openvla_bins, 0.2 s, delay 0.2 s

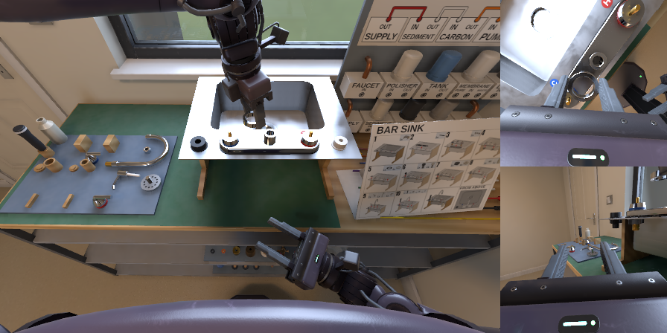R 38 148 467, -87 -48 12, 47 -71 53, 50. L 10 -118 498, 17 51 84, 50 69 -52, 46. Base. Head 0 53. Camera 646, 0 -60 -80

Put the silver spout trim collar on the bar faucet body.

128 128 128 128 128 128 116 138 133 133 128 128 128 83 128 128 128 128 128
